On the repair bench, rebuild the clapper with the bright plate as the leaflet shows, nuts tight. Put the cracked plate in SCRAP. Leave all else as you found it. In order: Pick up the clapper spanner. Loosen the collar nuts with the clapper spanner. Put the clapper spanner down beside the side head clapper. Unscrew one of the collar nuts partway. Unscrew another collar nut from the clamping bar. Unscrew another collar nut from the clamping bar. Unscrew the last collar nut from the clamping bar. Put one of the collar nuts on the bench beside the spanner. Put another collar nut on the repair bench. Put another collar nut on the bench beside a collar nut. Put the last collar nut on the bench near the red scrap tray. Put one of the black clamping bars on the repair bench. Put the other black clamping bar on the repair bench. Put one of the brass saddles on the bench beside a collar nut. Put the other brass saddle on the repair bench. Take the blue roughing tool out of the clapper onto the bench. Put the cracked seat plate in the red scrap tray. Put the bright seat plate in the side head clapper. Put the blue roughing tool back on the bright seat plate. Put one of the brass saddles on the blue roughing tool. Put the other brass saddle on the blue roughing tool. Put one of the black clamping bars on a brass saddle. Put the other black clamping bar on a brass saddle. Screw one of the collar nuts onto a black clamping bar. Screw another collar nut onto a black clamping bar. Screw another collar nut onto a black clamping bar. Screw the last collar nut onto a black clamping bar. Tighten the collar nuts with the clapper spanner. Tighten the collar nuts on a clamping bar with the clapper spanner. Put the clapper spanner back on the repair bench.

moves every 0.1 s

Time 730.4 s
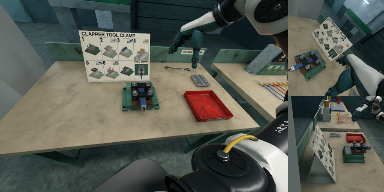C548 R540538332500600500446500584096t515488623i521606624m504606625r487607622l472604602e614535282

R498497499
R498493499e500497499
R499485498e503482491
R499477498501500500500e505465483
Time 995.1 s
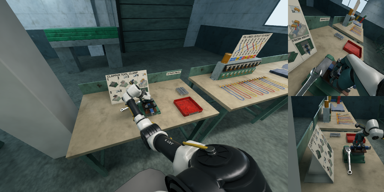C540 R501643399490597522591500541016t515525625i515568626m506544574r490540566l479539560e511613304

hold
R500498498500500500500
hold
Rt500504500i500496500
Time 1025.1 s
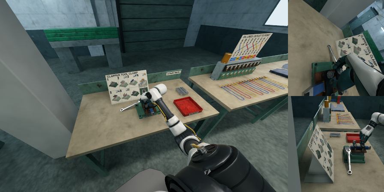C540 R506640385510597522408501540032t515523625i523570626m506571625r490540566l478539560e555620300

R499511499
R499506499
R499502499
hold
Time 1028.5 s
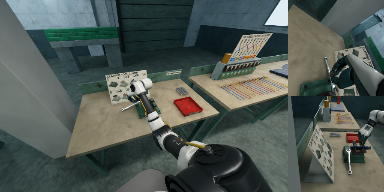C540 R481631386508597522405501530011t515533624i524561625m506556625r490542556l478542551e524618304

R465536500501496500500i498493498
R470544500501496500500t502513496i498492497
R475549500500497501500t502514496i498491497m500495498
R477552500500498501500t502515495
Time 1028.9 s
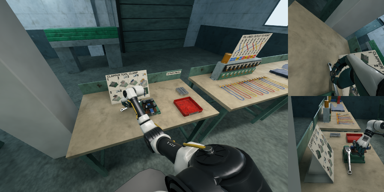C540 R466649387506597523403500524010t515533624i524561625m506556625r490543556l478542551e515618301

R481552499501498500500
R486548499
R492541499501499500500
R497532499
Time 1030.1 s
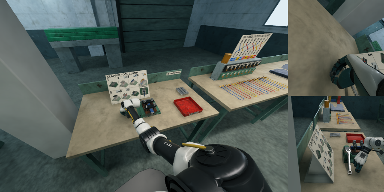C540 R460675387505597523402500522011t515533624i524560625m506556625r490543556l478542551e510616301

R500499499500500500500t501504499i499498499m500499499
Rt500498500i499501500m500501500
Rt500496500i500503500m500503500
Rt500495500i500505500m500505500
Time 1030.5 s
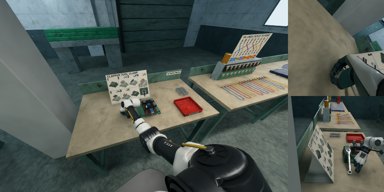C540 R460675387505597523402500522013t514530625i523561625m506557625r490543556l478542551e510616301

Rt501491500i500512500m500514500r500498504l501498502
R500499498t501494500i500513500m500512500r500499504l501497503
Ri501512500r500498507l500498505
Ri501508500
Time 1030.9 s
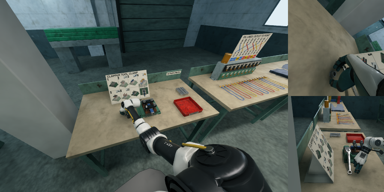C540 R460675387505597523402500522034t515523625i523573625m506570625r490541560l479539554e511616300

Rr500500504l500500502
R500498499i501503501r500500502l501500502
R500493499i500501501r500500502
R501486499i500500501l500500502
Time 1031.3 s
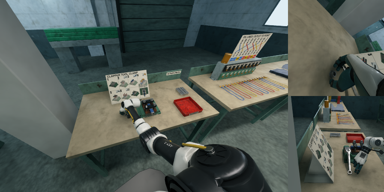C540 R460674387505597523402500522037t515522625i524577625m506571625r490540565l479539558e511616300

R503473499i500495500r500500501l500500502
R507463499i500494500
R513454500500501500500
R518450500500502500500
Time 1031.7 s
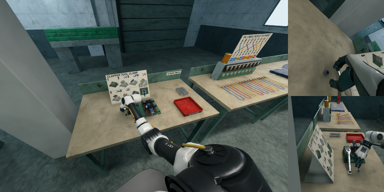C540 R463662387505597523403500522034t515522625i524572626m506571625r490540566l479539559e513618300

R523448500500502500500i500499500
R527450500500502500500
R531452500500503500500
R534455500499503500500
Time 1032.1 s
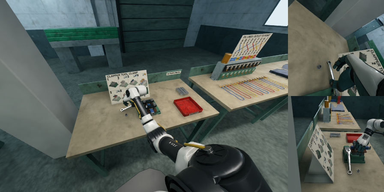C540 R473643388506597524403499525034t515522625i524571625m506571625r490540566l479539560e521619302

R539460501499503500500
R543468501500503500500
R548481501500504499500
R552493501500504499500
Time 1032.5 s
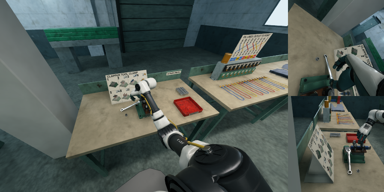C540 R490631388507597523405500530034t515522625i524571625m506571625r490540566l479539560e536617306

R552504501499504500500
R552511501500504500500
R552513501500504500500
R550510500500504500500
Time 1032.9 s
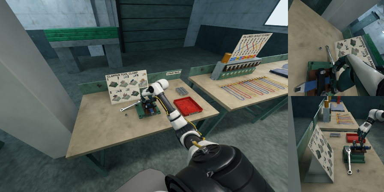C540 R510634389509597523406500535034t515522625i524571625m506571625r490540566l479539560e558615304

R541505500500504500500
R528502500
R513499500
R505499499
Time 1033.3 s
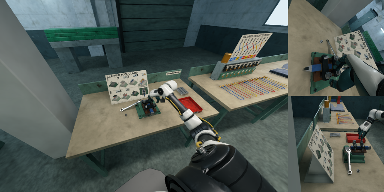C540 R522636390509597522408500538034t515522625i524571625m506571625r490540566l479539560e573610303

hold
hold
hold
R499502499
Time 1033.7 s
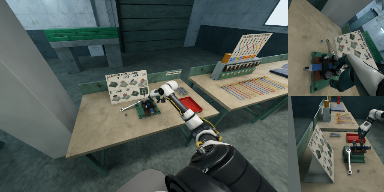C540 R523637390509597522408500538034t515522625i524571625m506571625r490540566l479539560e574609302

R499506499
R499511499500501500500
R499514499
R499512499
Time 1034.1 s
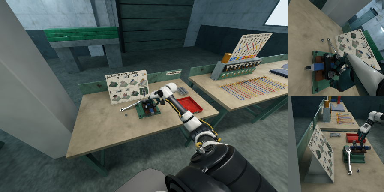C540 R523641390509597522408500539034t515522625i524571625m506571625r490540566l479539560e572611301

R499508499
hold
hold
hold
Rt500505500i500495500m500496500
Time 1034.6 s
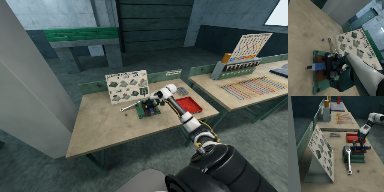C540 R523643390509597522408500539033t515522625i524571625m506571625r490540566l479539560e572612301

hold
Rt500505500i500494500m500496500
Rt500505500i500494500m500496500
Rt500505500i500494500m500496500
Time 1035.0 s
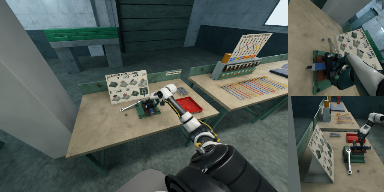C540 R523643390509597522408500539020t516529625i524563626m506565625r490540566l479539560e572612301

Rt499505500i500494500m500496500
Rt499500500m500496501
Ri500499499m500496500
Rm500495500
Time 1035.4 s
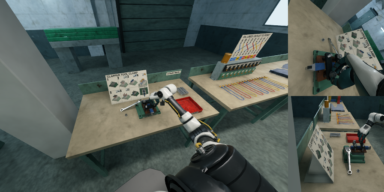C540 R523643390509597522408500539016t514529625i524560626m506560626r490540566l479539560e572612301

Rm500494500
Rt501505499i499498500m500499500
Rt501510497i499496499m500499498r500500499l500500499
Rt501511497i499495499m500498498r500500497l501500497
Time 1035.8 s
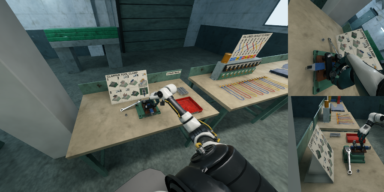C540 R523643390509597522408500539013t514531624i524560625m506559625r490540565l479539559e572612301

Rt501511497i499494498m500496498
Ri499493498r500500497l501501497
R499497499m500495498r500500497l501501497
R499496499
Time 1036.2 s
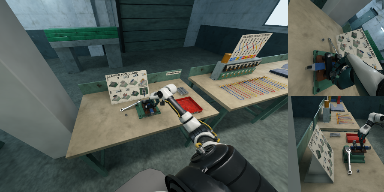C540 R523643390509597522408500539012t514532624i524560625m507558625r490540561l479540555e572612301

R499493499t502511497r500500497l500500498
R499490499
R499486498m499496498r500501497l500500498
R497483497
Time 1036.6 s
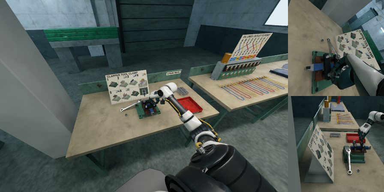C540 R522639390509597522408500539012t514532624i524560625m506558625r491541558l479540553e572611301

R489483491500499500500
R479485484500497500500r499501498l500501499
R468486475500496500500
R461485470500496500500
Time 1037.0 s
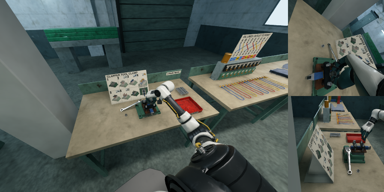C540 R514634383509597523406500535012t514532624i524560625m506558625r490542556l479541551e570613301

R458485468500496500500m500497499r500501499l500501499
R457487468500496500500
R458497468500495500500
R459509468499495500500
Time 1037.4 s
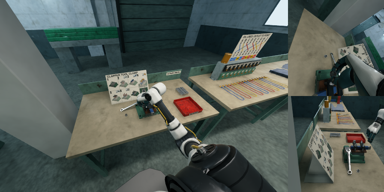C540 R498631371507597523405500530012t514532624i524560626m506558625r490543556l478542551e555622297

R463524471499496500500
R468534475500497500500t503510498
R472543478500497499500
R475546480500497500500
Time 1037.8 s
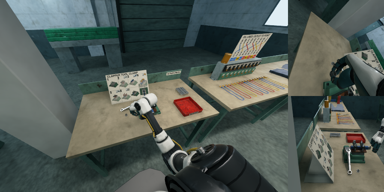C540 R485646361506597523403500526012t515532624i524560626m506558625r490543556l478542551e538631284

R478548483500497500500
R482549485
R485547488i498492497
R489543491500499500500t502512496i498491497m500496498
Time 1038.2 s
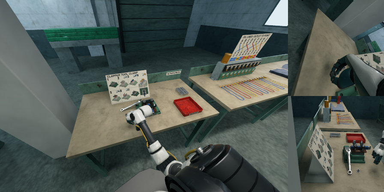C540 R479665357506597523403500523012t515532624i524560625m506558625r490543556l478542551e531635273

R494534495t502514496i498490497
R498526497t502515495m500495498
R499515499i498490496
R499508499t502510497i498492497m500498499
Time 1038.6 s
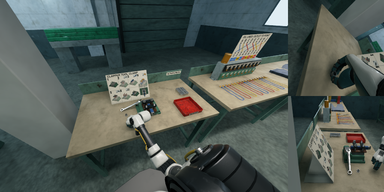C540 R478675356505597523403500523011t514533624i524560625m506558625r490543556l478542551e530635270

hold
Rm500497499
R500500499t503513496i498492497
Rt503514496i498491497m500496498
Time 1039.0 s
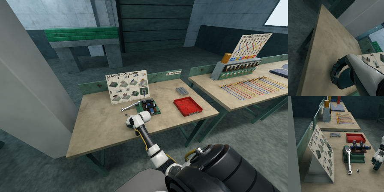C540 R478675356505597523403500523011t514532624i524560625m506558625r490543556l478542551e530635270

Rt503515496
Rt501508498i499495499m500498499
Rt500499500i501500500m500500501
Rt500498500i500502500m500502500
